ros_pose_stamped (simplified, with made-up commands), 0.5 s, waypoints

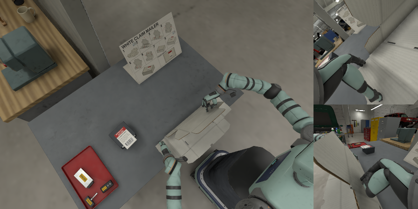R 515 -16 962, -52 46 -72, 69 72 -3, 0, tips 17 37 68, 14 41 105, 5 37 62. L 516 291 813, 2 -13 -99, -99 17 -4, 81, tips 13 11 102, 18 -89 104, 4 -91 105. Base. Camera 462 416 1887, 27 -24 -93, -65 -76 0
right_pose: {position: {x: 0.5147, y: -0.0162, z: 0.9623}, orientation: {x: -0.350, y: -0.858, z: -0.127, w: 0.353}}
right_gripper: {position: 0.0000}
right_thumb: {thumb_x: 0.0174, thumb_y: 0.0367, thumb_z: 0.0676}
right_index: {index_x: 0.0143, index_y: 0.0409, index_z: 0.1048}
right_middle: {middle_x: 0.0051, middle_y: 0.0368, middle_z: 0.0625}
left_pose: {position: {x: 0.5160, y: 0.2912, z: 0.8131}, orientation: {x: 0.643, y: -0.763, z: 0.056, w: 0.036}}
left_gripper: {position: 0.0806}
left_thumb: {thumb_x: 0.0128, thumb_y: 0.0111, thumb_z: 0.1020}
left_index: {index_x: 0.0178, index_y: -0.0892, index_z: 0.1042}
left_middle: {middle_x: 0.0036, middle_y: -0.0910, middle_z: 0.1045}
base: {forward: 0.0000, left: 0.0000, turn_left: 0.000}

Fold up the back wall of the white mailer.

right_pose: {position: {x: 0.5125, y: -0.0095, z: 0.9299}, orientation: {x: -0.343, y: -0.869, z: -0.127, w: 0.334}}
right_index: {index_x: 0.0142, index_y: 0.0405, index_z: 0.1050}
right_middle: {middle_x: 0.0051, middle_y: 0.0368, middle_z: 0.0624}
left_pose: {position: {x: 0.5161, y: 0.2913, z: 0.7951}, orientation: {x: 0.645, y: -0.761, z: 0.055, w: 0.046}}
left_gripper: {position: 0.0734}
left_thumb: {thumb_x: 0.0146, thumb_y: 0.0057, thumb_z: 0.1031}
left_index: {index_x: 0.0178, index_y: -0.0890, index_z: 0.1043}
left_middle: {middle_x: 0.0025, middle_y: -0.0869, middle_z: 0.1070}
base: {forward: -0.0001, left: 0.0000, turn_left: 0.000}
